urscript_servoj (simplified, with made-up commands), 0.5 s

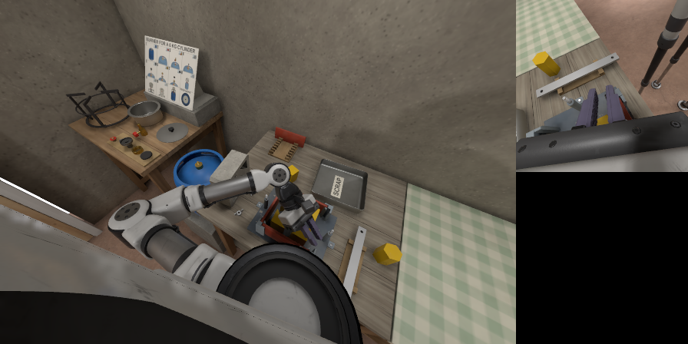R joints -86 76 100 140 59 73 70, 446 -85 917, -39 -68 -62, -87 49 1, 14. Torso joints 649. Base. Camera 241 24 1434, 59 20 -79, 32 -95 0
servoj([-1.4959, 1.3238, 1.7457, 2.4503, 1.0253, 1.2792, 1.2134])
rq_move(222)
set_torso([0.649])
set_base([0.000, 0.000, 0.0000])

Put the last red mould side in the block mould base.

servoj([-1.5457, 1.3485, 1.6832, 2.4476, 1.0290, 1.1774, 1.0697])
rq_move(185)
